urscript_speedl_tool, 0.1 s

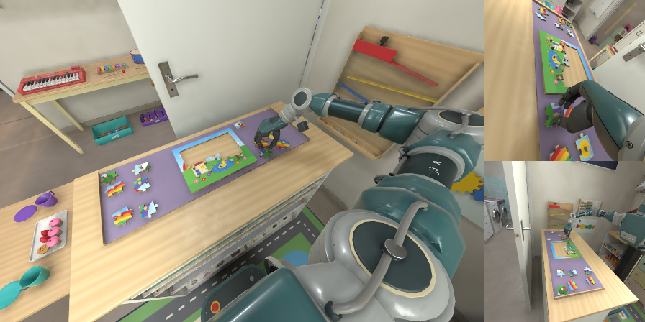R 100 484 463, 0 100 -2, -100 1 5, 20, tips 15 29 125, 24 64 126, 7 64 126, -9 40 65, -22 39 59. Base. Camera 541, 0 78 62, 100 0 0

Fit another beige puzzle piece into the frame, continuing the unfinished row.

speedl(in_tool([-0.005, -0.013, 0.010, 0.00, 0.00, 0.00]), a=5)
rq_move(202)
set_thumb([0.000, 0.000, 0.000])
set_index([0.000, 0.000, 0.000])
set_middle([0.000, 0.000, 0.000])
set_ring([0.000, 0.000, 0.000])
set_little([0.000, 0.000, 0.000])
set_base([0.000, 0.000, 0.00])
